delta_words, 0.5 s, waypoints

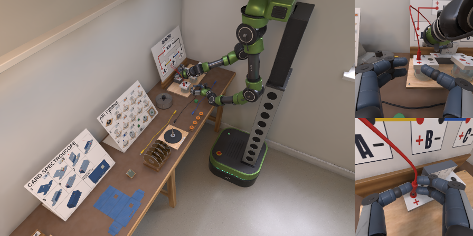R -26 1221 1642, -51 48 72, 75 -16 64, 4, tips 0 -11 128, 12 11 131, -12 10 131. L 88 1209 1442, -87 2 49, 49 8 87, 24, tips 0 21 129, 12 -20 131, -12 -20 130. Base. Camera 2138, -2 73 68, 100 2 0

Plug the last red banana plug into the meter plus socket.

R right 2 down 15 away 1 tipaway 1 close 4t500507496i500494497m500493496 L right 0 tipaway 0 open 1t500500500i500500500m500500500 B500500500
